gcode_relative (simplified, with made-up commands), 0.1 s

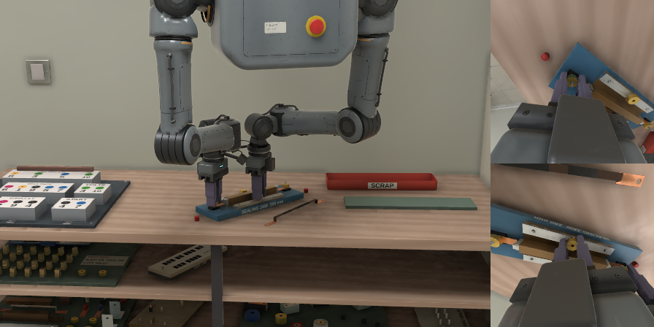R 333 -32 48, 0 0 -100, -80 60 0, 20. L 307 110 47, 0 0 -100, 77 -64 0, 22. Base. Camera -1661 488 713, 94 -23 -27, -24 -97 -1

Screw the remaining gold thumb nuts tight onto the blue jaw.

T1 G91 G1 X0.8 Y0.1 Z0.2 A0.0 B0.4 C-11.1 S0.0
T2 G91 G1 X0.0 Y0.0 Z0.0 A0.0 B0.0 C-11.6 S0.0
